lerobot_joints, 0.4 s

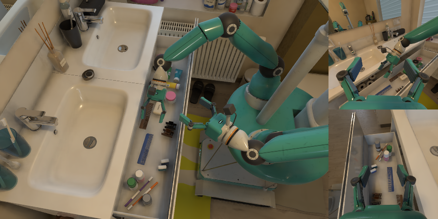R joints -21 48 80 42 44 86, 563 140 948, 7 78 -62, 100 -9 0, 66. L joints 17 -23 140 95 47 36, 417 192 1159, 83 -56 -7, -56 -80 -22, 96. Torso joints 465. Camera 441 585 1792, 8 -51 -86, -99 -16 0
{"right_j1.pos": -20.6, "right_j2.pos": 48.2, "right_j3.pos": 79.8, "right_j4.pos": 42.2, "right_j5.pos": 44.0, "right_j6.pos": 85.9, "right_grip.pos": 69, "left_j1.pos": 17.4, "left_j2.pos": -22.8, "left_j3.pos": 140.3, "left_j4.pos": 95.3, "left_j5.pos": 46.7, "left_j6.pos": 36.5, "left_grip.pos": 100, "t1.pos": 465.2}

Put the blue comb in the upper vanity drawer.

{"right_j1.pos": -22.4, "right_j2.pos": 44.4, "right_j3.pos": 76.3, "right_j4.pos": 38.8, "right_j5.pos": 48.5, "right_j6.pos": 93.2, "right_grip.pos": 100, "left_j1.pos": 17.4, "left_j2.pos": -22.8, "left_j3.pos": 140.3, "left_j4.pos": 95.3, "left_j5.pos": 46.6, "left_j6.pos": 36.5, "left_grip.pos": 100, "t1.pos": 465.2}
